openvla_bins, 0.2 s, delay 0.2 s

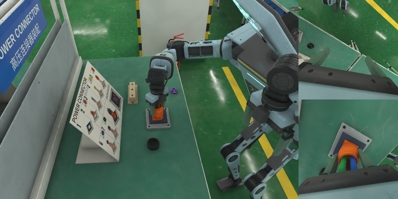R 41 51 1198, 3 75 66, 72 -48 50, 59. L 311 99 664, 3 75 66, 38 60 -70, 110. Base. Camera 898, -3 -75 -66

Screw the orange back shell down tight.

128 128 128 130 167 163 101 128 128 128 128 128 128 255 128 128 128
